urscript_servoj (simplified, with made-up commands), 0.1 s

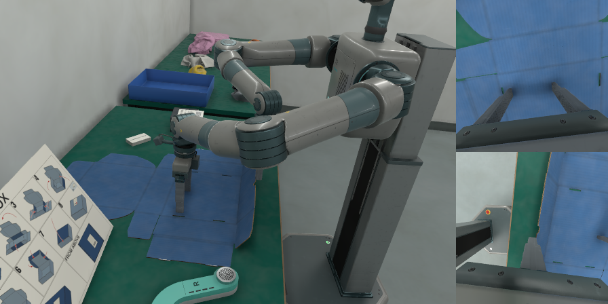R joints 87 -4 -101 111 -96 81 -148, 375 139 80, -2 0 -100, 99 -11 -1, 0. L joints 84 36 -103 95 83 -74 55, 620 196 15, 1 0 -100, -11 -99 0, 106. Torso joints 686. Base. Camera 548 1133 715, -6 -87 -48, -100 2 8
right: servoj([1.5227, -0.0785, -1.7593, 1.9343, -1.6685, 1.4118, -2.5758])
right: rq_move(255)
left: servoj([1.4582, 0.6200, -1.8009, 1.6629, 1.4414, -1.2835, 0.9579])
left: rq_move(45)
set_torso([0.686])
set_base([0.000, 0.000, 0.0000])

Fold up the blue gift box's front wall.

right: servoj([1.5359, -0.0336, -1.7542, 1.8450, -1.6594, 1.4068, -2.7043])
left: servoj([1.4486, 0.6169, -1.8066, 1.6545, 1.4402, -1.2796, 0.9517])
left: rq_move(44)
set_torso([0.685])
set_base([0.000, 0.000, -0.0002])
